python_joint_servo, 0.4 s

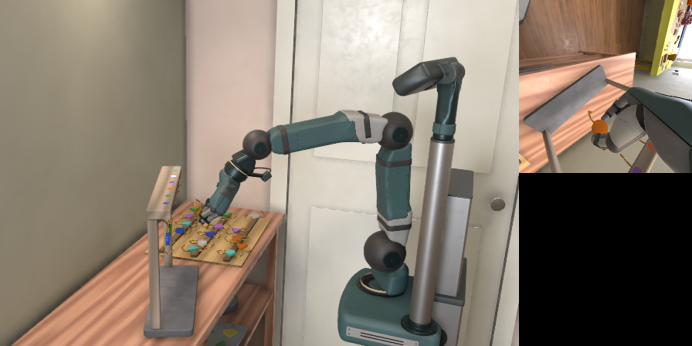R joints -29 -5 106 41 -92, 510 215 247, 74 -27 -61, -9 86 -49, 15, tips 15 26 124, 15 67 125, 7 44 69. Torso joints 468. Base. Camera -97 1491 798, 32 -90 -30, -94 -34 3
arm.servo_j([-0.515, -0.081, 1.848, 0.710, -1.612])
arm.gripper.move(0.015)
arm.move_thumb(0.015, 0.026, 0.124)
arm.move_index(0.015, 0.067, 0.125)
arm.move_middle(0.007, 0.044, 0.069)
torso.move(0.468)
base.move(0.000, 0.000, 0.000)

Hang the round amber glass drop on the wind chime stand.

arm.servo_j([-0.601, -0.003, 1.705, 0.843, -1.780])
arm.gripper.move(0.000)
arm.move_thumb(0.015, 0.029, 0.124)
arm.move_index(0.016, 0.063, 0.124)
arm.move_middle(0.007, 0.044, 0.068)
